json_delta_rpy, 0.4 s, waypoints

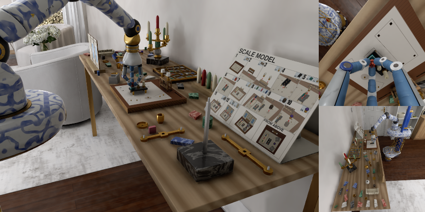R 550 323 841, -3 4 -100, 96 27 -1, 11, tips 0 -13 146, 12 7 146, -11 7 146. Base. Camera 212 -793 1231, 36 84 -40, 92 -39 0

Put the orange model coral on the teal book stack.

{"arm": {"position": {"x": -0.1, "y": -0.2, "z": -1.8}, "grip": 0.00, "thumb": {"thumb_x": 0.0, "thumb_y": 1.0, "thumb_z": 0.0}, "index": {"index_x": -1.0, "index_y": -1.0, "index_z": 0.0}, "middle": {"middle_x": 0.9, "middle_y": -1.3, "middle_z": 0.0}}, "base": {"forward": -0.1, "left": -0.2, "turn_left": 0.0}}
